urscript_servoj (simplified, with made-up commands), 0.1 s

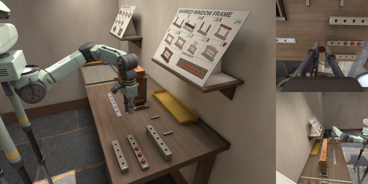R joints -26 110 83 101 -110 -93 -77, 666 -221 152, 2 1 -100, 1 -100 -1, 17. Torso joints 606. Base. Camera 444 -871 622, 33 81 -48, 93 -38 0
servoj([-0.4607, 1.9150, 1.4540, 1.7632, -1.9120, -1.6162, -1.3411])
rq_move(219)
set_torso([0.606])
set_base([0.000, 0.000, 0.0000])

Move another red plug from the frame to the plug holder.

servoj([-0.3410, 1.8854, 1.5143, 1.7366, -1.8770, -1.5684, -1.4151])
rq_move(232)
